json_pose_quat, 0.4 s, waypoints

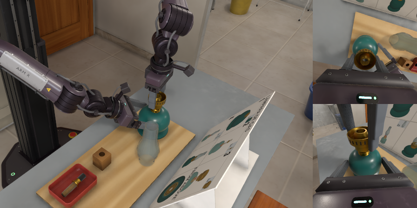R 505 73 79, 44 77 -45, 87 -50 0, 101. L 515 94 146, 0 0 -100, 23 -97 0, 58. Base. Camera 940 -553 784, -42 64 -65, 78 62 11
{"right": {"position": [0.505, 0.073, 0.079], "rotation": [0.262, -0.737, -0.429, -0.452], "gripper": 0.101}, "left": {"position": [0.515, 0.094, 0.146], "rotation": [0.001, -0.993, -0.115, 0.000], "gripper": 0.058}, "base": [0.000, 0.000, 0.000]}

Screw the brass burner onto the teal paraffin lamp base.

{"right": {"position": [0.506, 0.073, 0.078], "rotation": [0.260, -0.739, -0.425, -0.453], "gripper": 0.092}, "left": {"position": [0.515, 0.094, 0.136], "gripper": 0.045}}
